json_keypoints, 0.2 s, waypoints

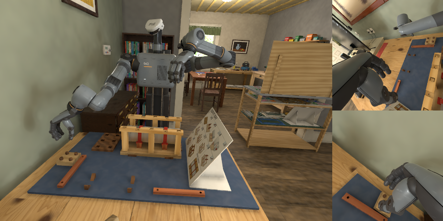R 721 -324 939, -1 0 -100, 7 -100 0, 38, tips 16 19 124, 26 74 125, 6 74 125, -15 75 121. L 539 159 1198, 0 0 -100, -81 59 0, 47, tips 17 -14 123, 26 -78 125, 6 -79 125, -15 -79 121. Base. Camera 1332 159 1322, -94 -5 -34, -7 100 5
{"right": {"points": [721.2, -324.4, 1059.4, 718.5, -295.3, 939.4, 722.5, -353.5, 939.4], "thumb": [16.5, 19.2, 123.8], "index": [26.0, 73.8, 124.7], "middle": [5.6, 74.3, 124.6], "ring": [-15.1, 74.5, 121.1]}, "left": {"points": [539.2, 159.3, 1317.9, 511.7, 179.0, 1197.9, 566.3, 139.3, 1197.8], "thumb": [16.7, -14.5, 123.5], "index": [26.4, -78.1, 125.2], "middle": [5.6, -78.8, 124.7], "ring": [-15.4, -79.0, 121.2]}, "base": [0.0, 0.0, 0.000]}

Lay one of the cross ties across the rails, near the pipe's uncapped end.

{"right": {"points": [721.6, -324.1, 1046.9, 718.7, -295.5, 926.8, 723.0, -353.4, 927.0], "thumb": [16.4, 19.2, 123.8], "index": [26.2, 73.4, 125.0], "middle": [5.6, 74.7, 124.7], "ring": [-15.5, 74.3, 121.1]}, "left": {"points": [539.5, 159.9, 1305.6, 511.8, 179.3, 1185.6, 567.1, 139.7, 1185.7], "thumb": [16.8, -14.5, 123.5], "index": [26.5, -77.9, 125.1], "ring": [-15.7, -79.1, 121.2]}, "base": [0.1, 0.0, 0.000]}
